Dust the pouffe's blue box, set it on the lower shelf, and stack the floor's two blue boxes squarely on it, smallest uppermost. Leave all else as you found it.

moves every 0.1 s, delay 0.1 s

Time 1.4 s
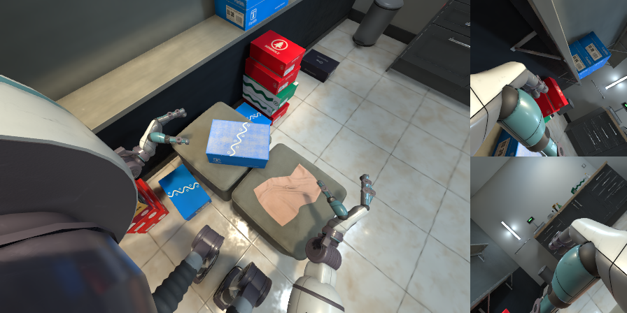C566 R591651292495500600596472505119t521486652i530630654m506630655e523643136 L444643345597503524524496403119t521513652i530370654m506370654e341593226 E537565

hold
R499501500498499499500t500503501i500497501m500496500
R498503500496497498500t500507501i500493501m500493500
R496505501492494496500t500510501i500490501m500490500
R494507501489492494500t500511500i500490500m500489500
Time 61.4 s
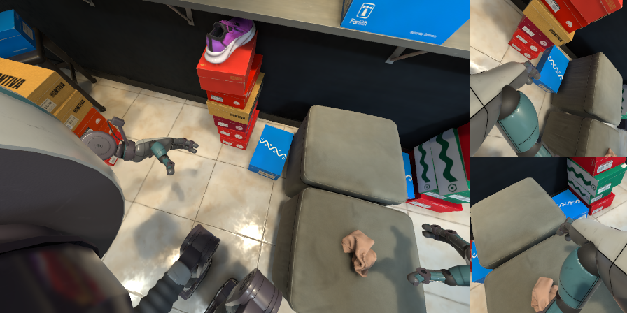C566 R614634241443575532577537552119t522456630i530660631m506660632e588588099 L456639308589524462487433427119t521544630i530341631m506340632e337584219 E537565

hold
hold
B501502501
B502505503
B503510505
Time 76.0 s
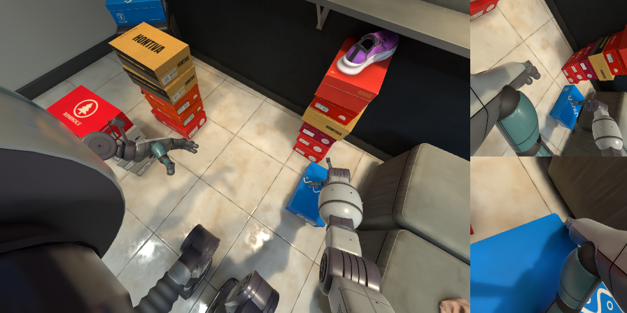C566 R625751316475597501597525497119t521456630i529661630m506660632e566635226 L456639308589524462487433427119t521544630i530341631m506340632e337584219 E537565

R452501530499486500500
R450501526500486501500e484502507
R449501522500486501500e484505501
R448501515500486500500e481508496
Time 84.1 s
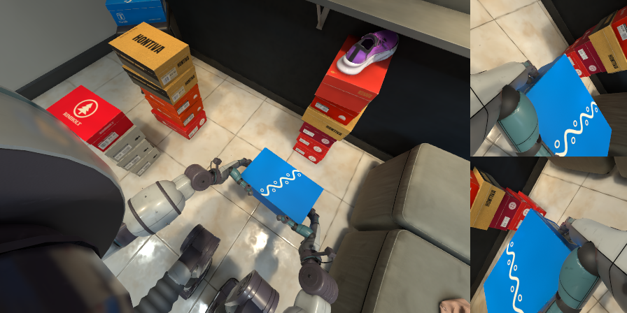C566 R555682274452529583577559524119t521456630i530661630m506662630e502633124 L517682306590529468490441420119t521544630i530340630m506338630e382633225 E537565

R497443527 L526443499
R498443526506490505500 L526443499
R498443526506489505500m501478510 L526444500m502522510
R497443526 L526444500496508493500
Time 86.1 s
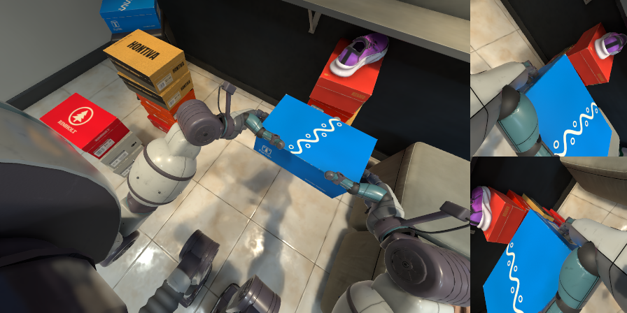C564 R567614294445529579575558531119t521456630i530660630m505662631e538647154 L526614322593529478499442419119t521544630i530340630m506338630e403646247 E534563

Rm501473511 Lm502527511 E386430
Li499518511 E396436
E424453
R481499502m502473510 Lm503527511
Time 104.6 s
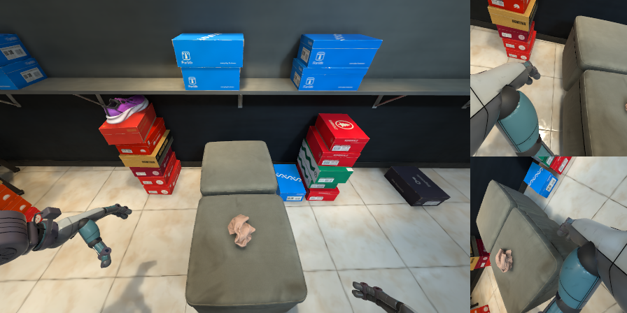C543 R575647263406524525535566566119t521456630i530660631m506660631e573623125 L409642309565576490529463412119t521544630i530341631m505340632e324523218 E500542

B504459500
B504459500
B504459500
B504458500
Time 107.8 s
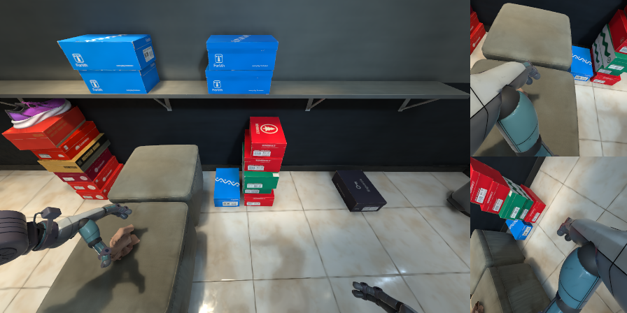C543 R575647263406524525535566566119t521456630i530660631m506660631e573623125 L409642309565576490529463412119t521544630i530341631m505340632e324523218 E500542

B501492500
B501494500
hold
B500499500
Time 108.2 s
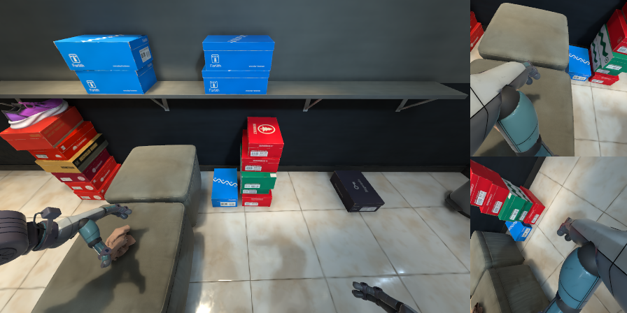C543 R575647263406524525535566566119t521456630i530660631m506660631e573623125 L409642309564576490529463412119t521544630i530341631m505340632e324523218 E500542

B502498500
B506495500
B511491500
B516487500
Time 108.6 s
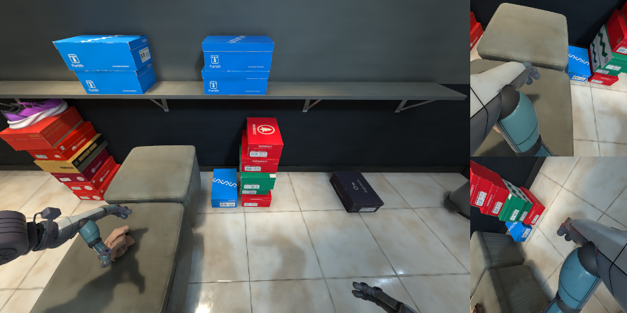C543 R575647263406524525535566566119t521456630i530660631m506660631e573623125 L409642309565576490529463411119t521544630i530341631m505340632e325523219 E500542

B520484500
B524480500
B527477500
B531474500
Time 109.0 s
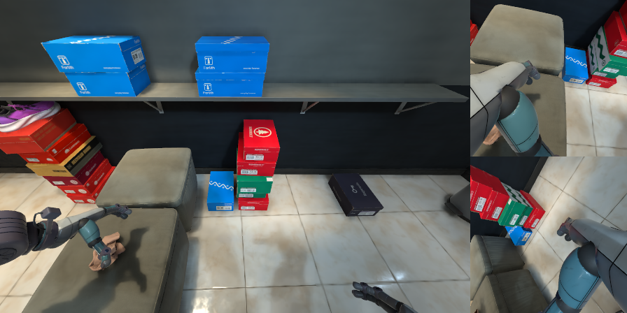C543 R575647263406524525535566566119t521456630i530660631m506660631e573623125 L409642309565576490529463411119t521544630i530341631m505340632e325523218 E500542

B535472500
B538470500
B541467500
B543465501
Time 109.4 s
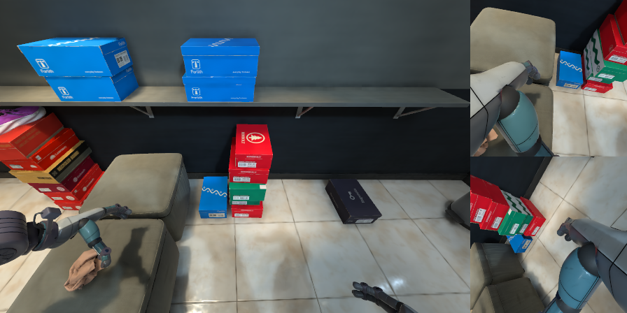C543 R575647263406524525535566566119t521456630i530660631m506660631e573623125 L409642309565576490529463412119t521544630i530341631m505340632e325523218 E500542

B545463501
B547462500
B548461500
B549461500
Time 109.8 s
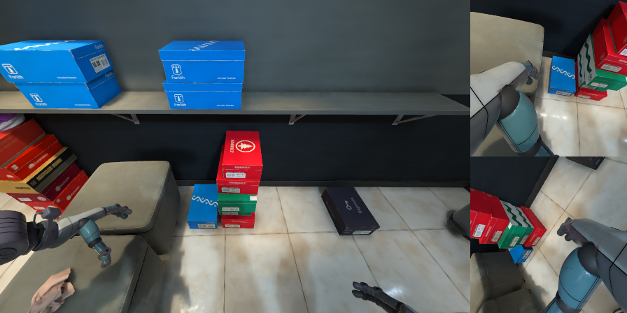C543 R575647263406524525535566566119t521456630i530660631m506660631e573623125 L409642309565576490529463412119t521544630i530341631m505340632e324523218 E500542

B549461501
B549460501
B549460500
B548461500
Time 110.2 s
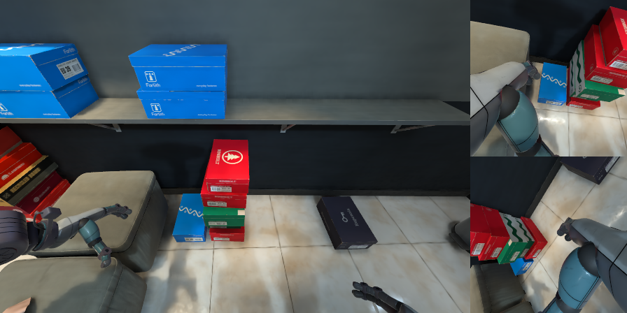C543 R575647263406524525535566566119t521456630i530660631m506660631e573623125 L409642309565576490529463412119t521544630i530341631m505340632e325523218 E500542

B546463500
B545464501
B543465500
B540467500
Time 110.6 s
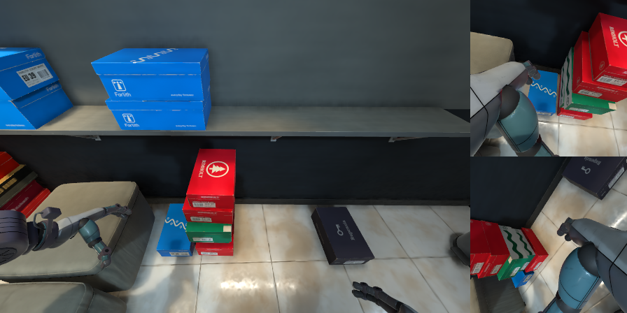C543 R575647263406524525535566566119t521456630i530660631m506660631e573623125 L409642309565576490529463412119t521544630i530341631m505340632e324523218 E500542

B537470500
B534472501
B531475500
B527478500
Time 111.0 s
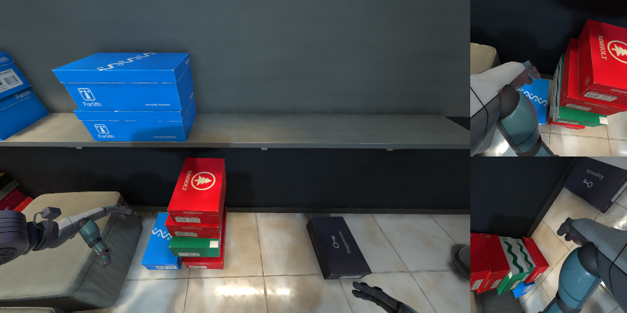C543 R575647263406524525535566566119t521456630i530660631m506660631e573623124 L409642309564576490529463412119t521544630i530341631m505340632e324522218 E500542

B523481500
B519485500
B515488500
B510492500
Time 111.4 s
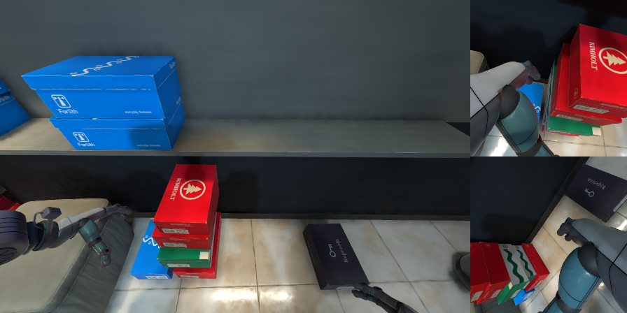C543 R575647263406524525534567566119t521456630i530660631m506660631e573623124 L409642309564576490529463412119t521544630i530341631m505340632e324522218 E500542

B506496500
hold
hold
hold
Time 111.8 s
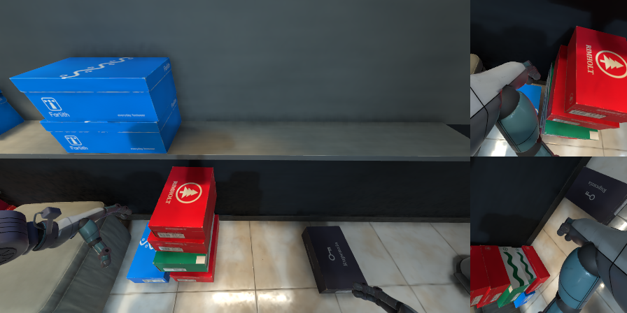C543 R575647263406524525534567566119t521456630i530660631m506660631e573623125 L409642309564576490529463412119t521544630i530341631m505340632e324522218 E500542

hold
hold
L498510505500501502500
L495521511501503504500
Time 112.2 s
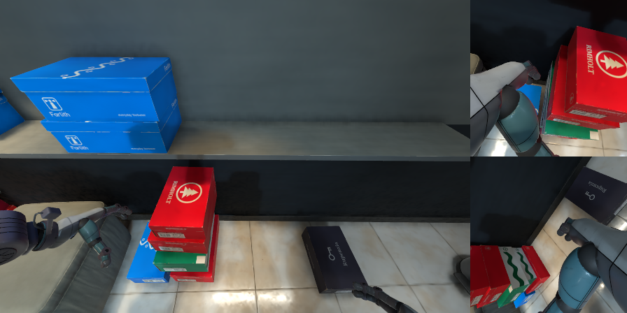C543 R575647263406524525535566566119t521456630i530660631m506660631e573623125 L409642309564576490529464411119t521544630i530341631m505340632e324523218 E500542

L493531516501505506500
L492536520501505508500
L491542522502506509500e506588486
L490546525502507509500e512583494
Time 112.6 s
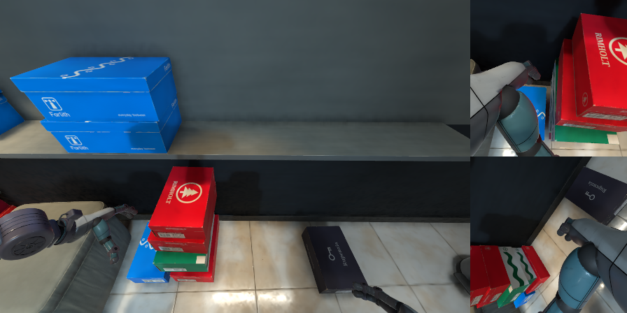C543 R575647263406524525535566566119t521456630i530660631m506660631e573623125 L405656316556581486526467409119t521544630i530341631m505340632e323546215 E500542

L490547527502507510500
L490548526502507511500
L490548526503507511500
L490548526503506511500
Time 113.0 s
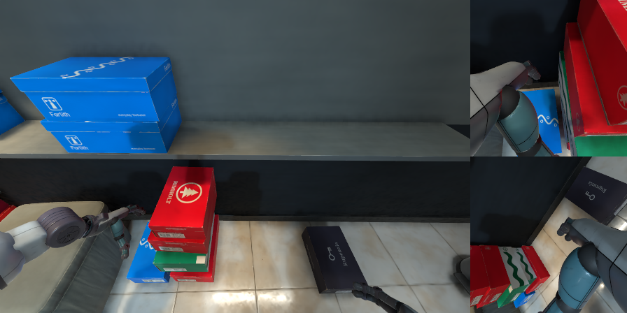C543 R575647263406524525535566566119t521456630i530660631m506660631e573623125 L401677326543588483519472406119t521544630i530341631m505340632e330578215 E500542

L489549525503506511500
L489549525503507511500
L489548525503507511500e523535521
L489548526503507511500e523531523
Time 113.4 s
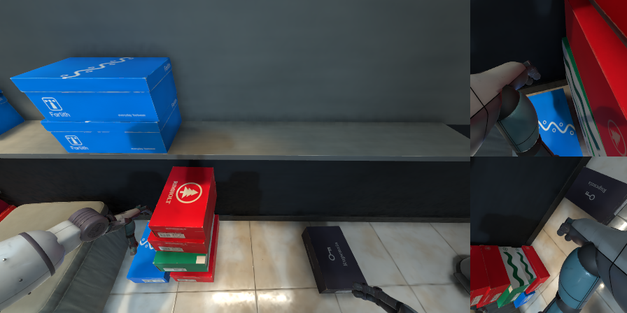C543 R575647263406524525535566566119t521456630i530660631m506660631e573623125 L396698337529594482513477404119t521544630i530341631m505340632e339598221 E500542

L489548526503507511500
L489549525502507511500
L489548525503506511500
L489546524503506511500
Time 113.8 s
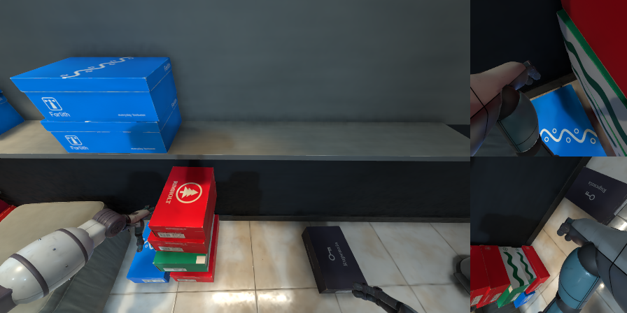C543 R575647263406524525535566566119t521456630i530660631m506660631e573623125 L391719347513597481506481402119t521544630i530341631m505340632e350611231 E500542

L491539520503506509500
L492529516502505507500
L494517510502502505500
L498507504
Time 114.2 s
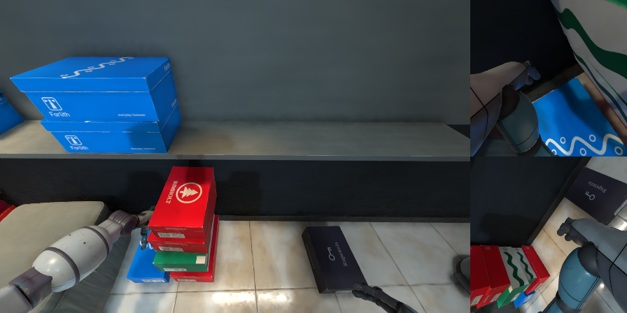C543 R575647263406524525535566566119t521456630i530660631m506660631e573623125 L387734355502599483500483401119t521544630i530341631m505340632e361620241 E500542

hold
hold
L499511501
L499524501
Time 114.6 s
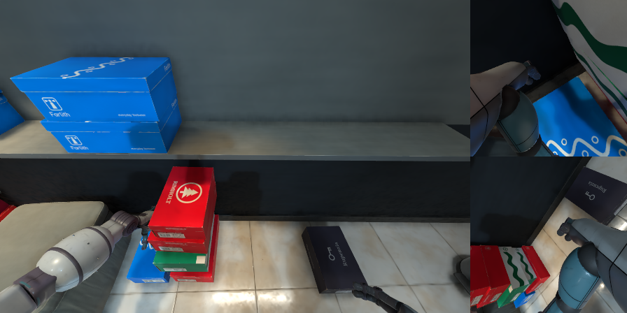C543 R575647263406524525535566566119t521456630i530660631m506660631e573623125 L387735356500599484500484401119t521544630i530341631m505340632e362621241 E500542

L500537501
L499542502501501501500e523514515
L499540501e524512516
L499533499e521511513
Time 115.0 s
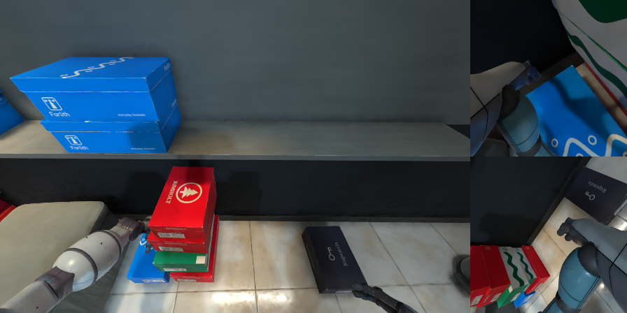C543 R575647263406524525535566566119t521456630i530660631m506660631e573623124 L387751356500599484499484401119t521544630i530341631m505340632e370626246 E500542

L500523494
L500515487
L498506474
L498506458
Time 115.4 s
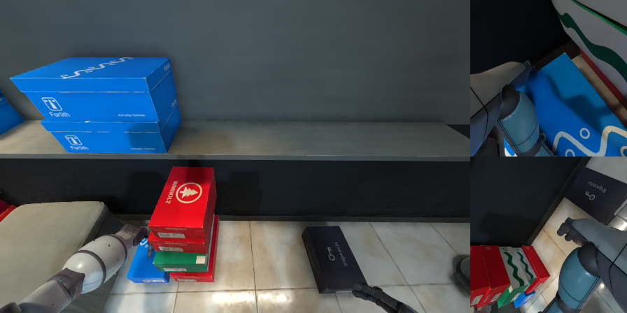C543 R575647263406524525535566566119t521456630i530660631m506660631e573623125 L387758353500599484500484401119t521545629i530339630m505340632e376629249 E500542

L498506448
L499506445
L499506444t501499501i499503502
L499506444
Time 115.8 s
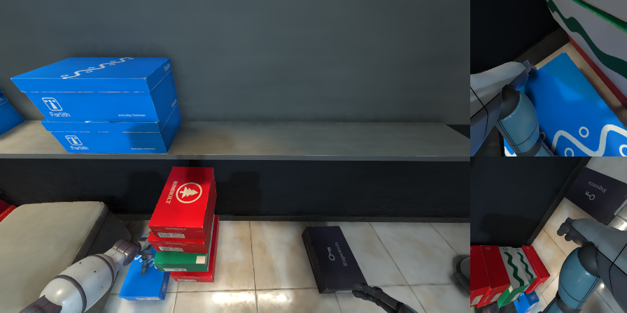C543 R575647263406524525535566566119t521456630i530660631m506660631e573623125 L386758333499599484500484401119t521545629i530338629m505340632e368629232 E500542

L499506444i499504503
L499506444e488494454
L499507443t501498501
L499507443i500504504
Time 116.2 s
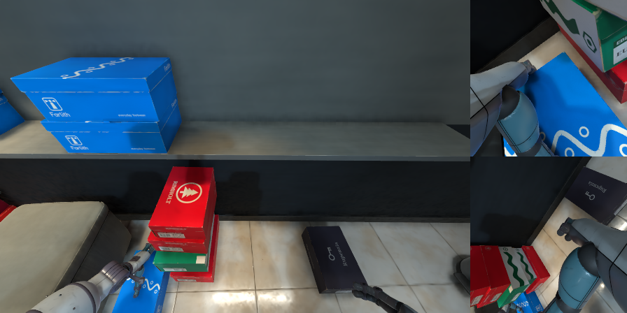C543 R575647263406524525535566566119t521456630i530660631m506660631e573623125 L385758312499599483500483401119t522545629i529339629m505340632e361627214 E500542

L499507443i500505504
L499507444t500498502
L499507443i501506505
L499508443
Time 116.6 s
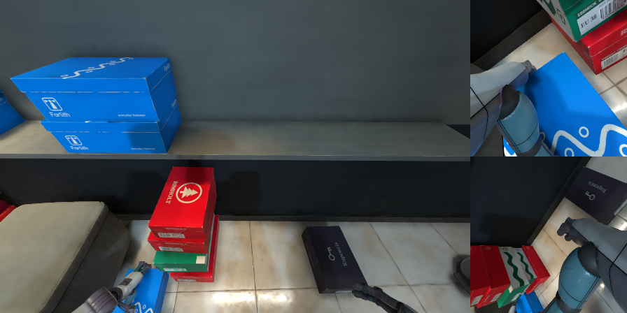C543 R575647263406524525535566566119t521456630i530660631m506660631e573623125 L385758290499599483500483401119t521545629i529338629m505340632e357623197 E500542

L499508443i501506505
L499508443502500499500t500497502i500507505
L499508443i500508505
L499508445i499508505
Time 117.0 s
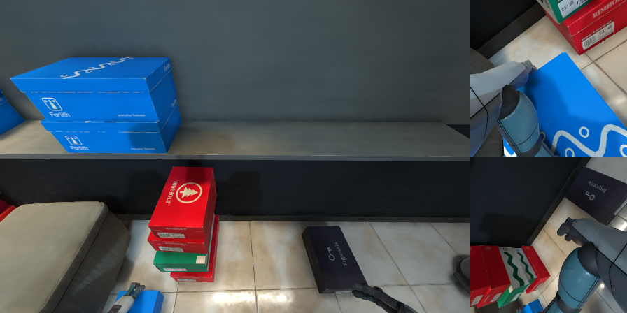C543 R575647263406524525535566566119t521456630i530660631m506660631e573623125 L384758268500599483500483401119t521545629i531338629m505340632e357618180 E500542

L499507455i499508505
L499503468
L500491486t501497503e502492482
L502477502t501496503i499507505
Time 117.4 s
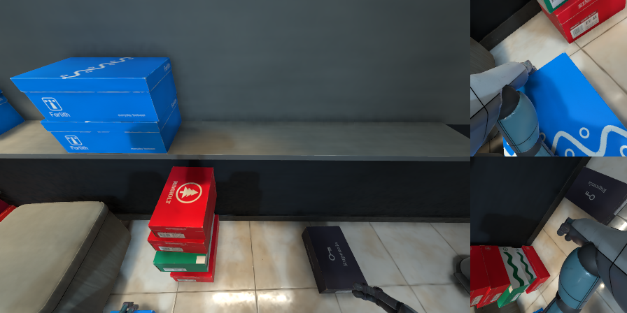C543 R575647263406524525535566566119t521456630i530660631m506660631e573623125 L384758253500599483500483401119t521545630i530342631m505340632e358614166 E500542

L510464511t501499501i500501501
L522460511t500501499i500496498
L537466506t499502498i500494496
L547473502
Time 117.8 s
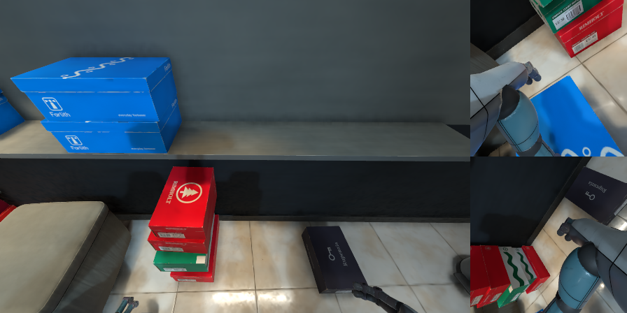C543 R575648263406524525535566566119t521456630i530660631m506660631e573623125 L390743256500599485500485401119t522543631i530344633m505340632e356608162 E500542

L553477500t500501499e518511485
L553477500e519513487
L552478500e520514489
L550480500e521515490
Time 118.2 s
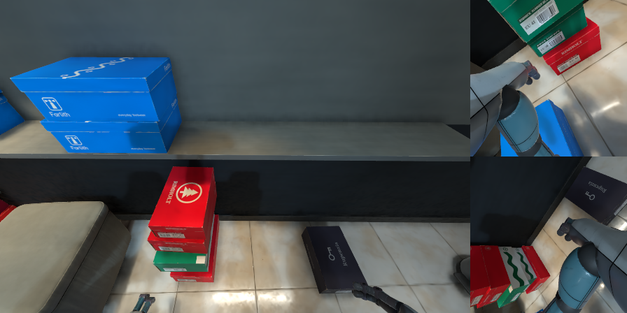C543 R575647263406524525535566566119t521456630i530660631m506660631e573623125 L412733256500599485500485401119t521544630i529340631m505340632e362612156 E500542

L540483500e519513493
L529488500e514510495
L516494500e507505498
Le502502500
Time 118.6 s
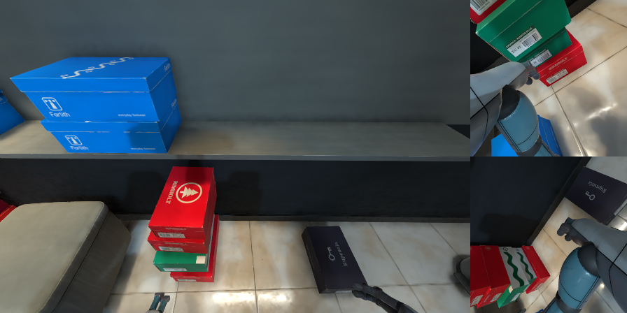C543 R575647263406524525535566566119t521456630i530660631m506660631e573623125 L427727256500599485500485401119t521544630i529340630m505340632e370617152 E500542

hold
hold
L500500499
hold
hold
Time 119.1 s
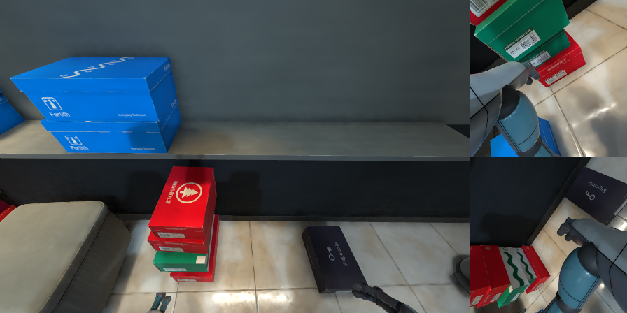C543 R575647263406524525535566566119t521456630i530660631m506660631e573623125 L428726256500599485500485401119t521544630i529340630m505340632e371618152 E500542

L500500499
hold
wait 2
B498501500
B493504500
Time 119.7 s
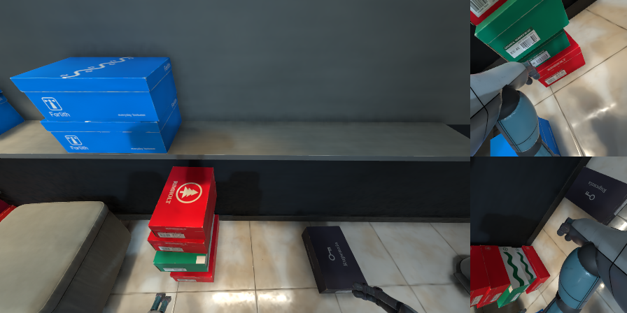C543 R575647263406524525535566566119t521456630i530660631m506660631e573623125 L428726256500599485500485401119t521544630i529340630m505340632e371617152 E500542

B487507500
B479511499
B472515499
B465519499
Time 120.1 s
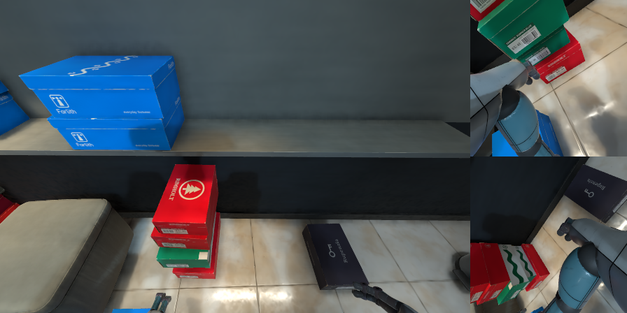C543 R575647263406524525534567566119t521456630i530660631m506660631e573623124 L427726255500599484500484401119t521544630i529340630m505340632e371617151 E500542

B459522500
B454524499
B449526499
B445529499
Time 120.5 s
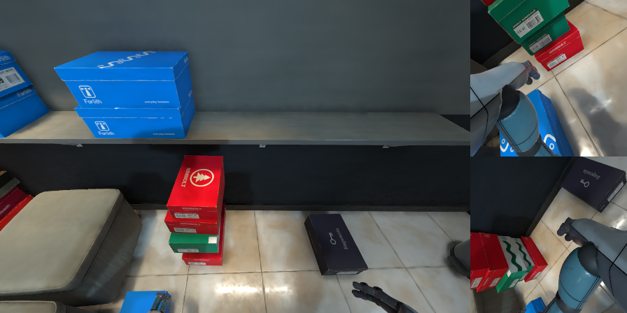C543 R575647263406524525534567566119t521456630i530660631m506660631e573623124 L428726255500599485500485401119t521544630i529340630m505340632e371617152 E500542

B441531499
B439533498
B437534498
B436534499
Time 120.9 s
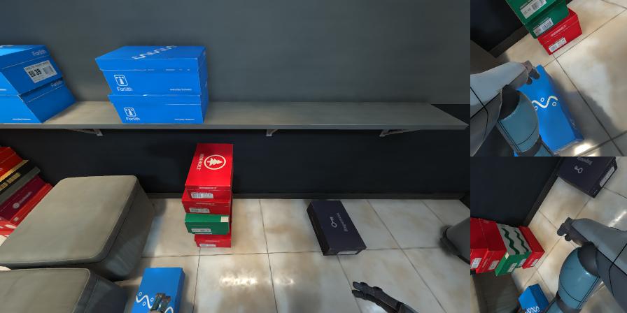C543 R575647263406524525534566566119t521456630i530660631m506660631e573623125 L428726256500599485500485401119t521544630i529340630m505340632e371617152 E500542

B436534499
B436533499
B438533498
B440532499
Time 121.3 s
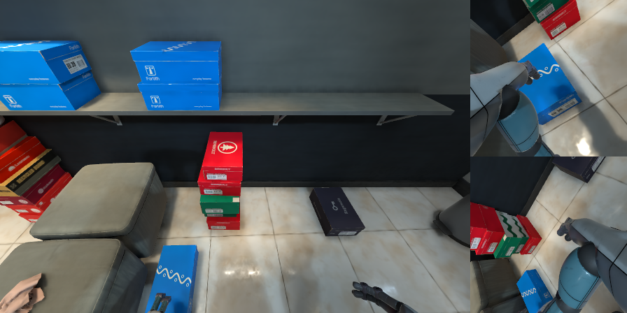C543 R575647263406524525535566566119t521456630i530660631m506660631e573623125 L428726256500599485500485401119t521544630i529340630m505340632e371617152 E500542

B443530499
B447528499
B452525499
B457522499
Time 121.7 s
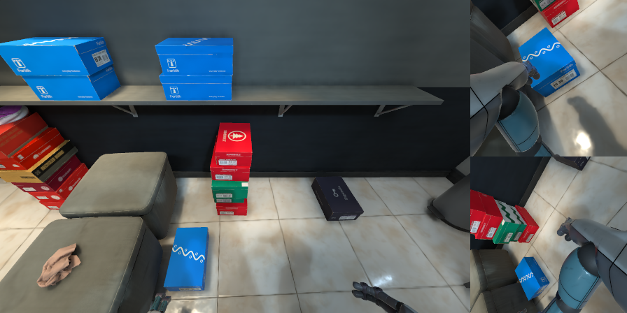C543 R575647263406524525535566566119t521456630i530660631m506660631e573623125 L428727256500599485500485401119t521544630i529340630m505340632e371618152 E500542

B463520499
B470517499
B476513499
B483509500
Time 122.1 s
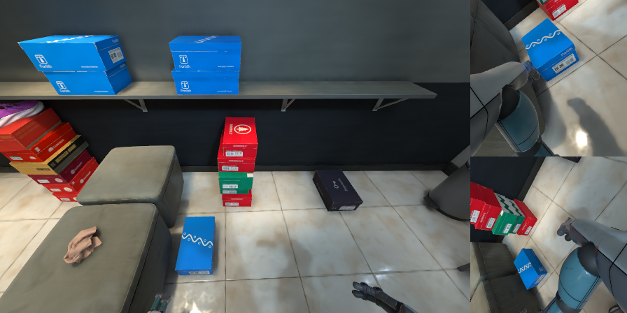C543 R575647263406524525535566566119t521456630i530660631m506660631e573623125 L428727256500599485500485401119t521544630i529340630m505340632e371618152 E500542

B490505500
hold
hold
hold
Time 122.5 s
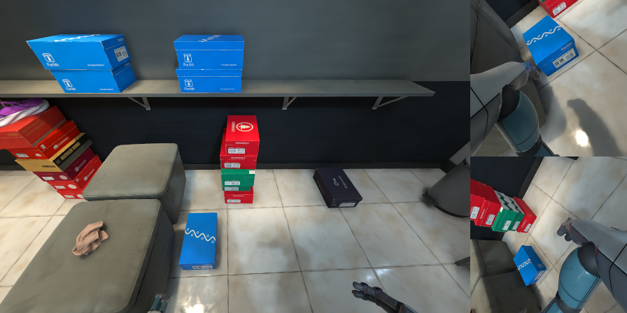C543 R575647263406524525535566566119t521456630i530660631m506660631e573623125 L428727256500599485500485401119t521544630i529340630m505340632e371618152 E500542

hold
hold
L502499511499497500500
L505498523497493500500
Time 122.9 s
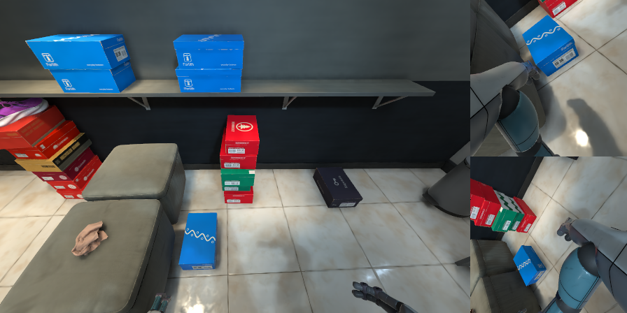C543 R575647263406524525535566566119t521456630i530660631m506660631e573623125 L428726256500599485500485401119t521544630i529340630m505340632e371618152 E500542

L507497537496489500500
L508497546495486500500
L509497552495485500500e529539538
L509497554495485500500e530538543
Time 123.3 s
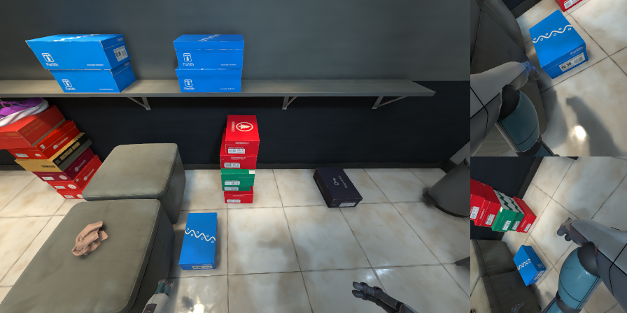C543 R575647263406524525535566566119t521456630i530660631m506660631e573623125 L430726269503598480515479403119t521544630i529340630m505340632e379629160 E500542

L508499554496485500500e534536544
L508500554496485500500e536533545
L507502554497485501500e536529547
L506503554498485501500e535525549
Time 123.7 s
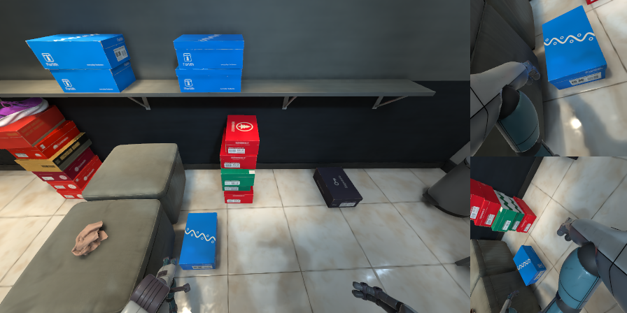C543 R575647263406524525535566566119t521456630i530660631m506660631e573623125 L434726292509596474535472411119t521544630i529340630m505340632e393644179 E500542

L505504553498486501500e533520549
L504505553499487501500e532516550
L503507553500487501500e530512549
L502509553500487501500e529509549
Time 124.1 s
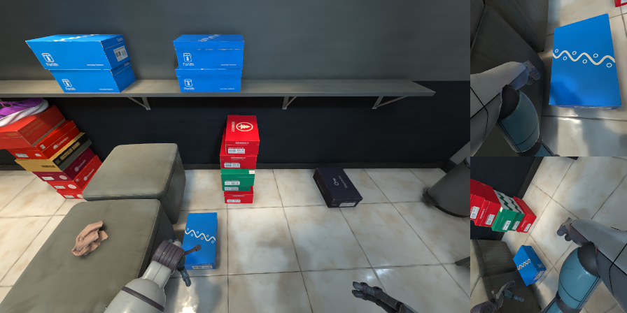C543 R575647263406524525535566566119t521456630i530660631m506660631e573623125 L437728314514595472553469421119t521544630i529340630m505340632e407653200 E500542

L501510553501488502500e527505549
L501511552502488502500e522501549
L500512551503489501500e508495550
L498513551503489501500e503492551
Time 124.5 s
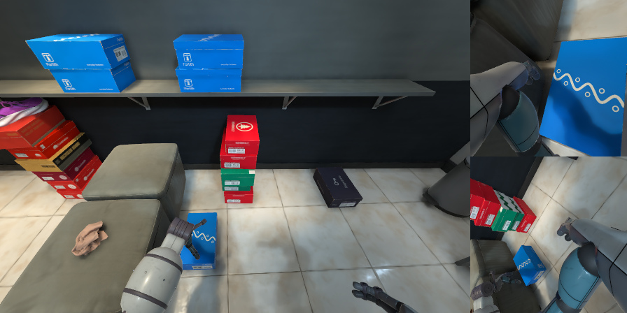C543 R575647263406524525535566566119t521456630i530660631m506660631e573623125 L438732337518595475568470433119t521544630i529340630m505340632e419656221 E500542

L496515549504490501500e499488550
L497515546504491500500e503488546
L496512537504492500500e501488537
L498509526504494500500e498490527
